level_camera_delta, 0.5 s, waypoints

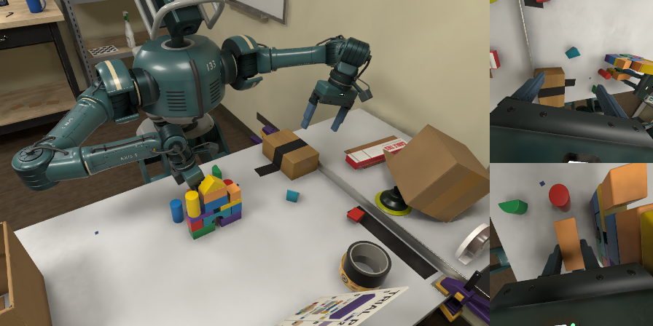R -130 666 698, 23 97 13, 52 0 -86, 34. L 213 502 794, -28 95 -11, -89 -30 -34, 97. Base. Camera 744, 0 63 78, 100 0 0

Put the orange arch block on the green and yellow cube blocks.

R500520501499500501467 L500500500 B500500500
